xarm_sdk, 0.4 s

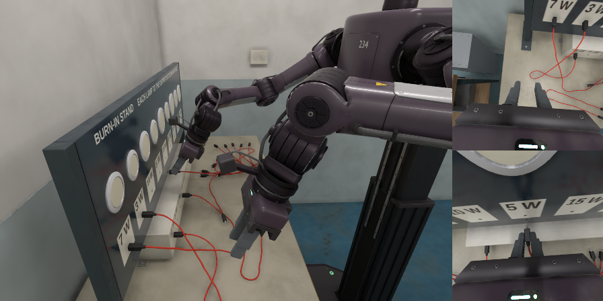R 642 -48 185, 55 0 -84, 0 -100 0, 12. L 466 346 258, 41 0 -91, 0 -100 0, 30. Base. Camera 495 669 596, -3 -90 -43, -100 3 -1
right.set_servo_cartesian([642.3, -48.0, 185.0, 179.7, -33.3, 0.1])
right.set_gripper_position(93)
left.set_servo_cartesian([465.9, 346.1, 257.8, 180.0, -24.2, 0.0])
left.set_gripper_position(232)
base.move(0.0, 0.0, 0.0)

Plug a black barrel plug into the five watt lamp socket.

right.set_servo_cartesian([658.6, -46.1, 184.7, 180.5, -33.0, -0.3])
right.set_gripper_position(0)
left.set_servo_cartesian([465.9, 346.3, 257.7, 180.0, -24.2, 0.0])
base.move(0.1, 0.0, 0.0)
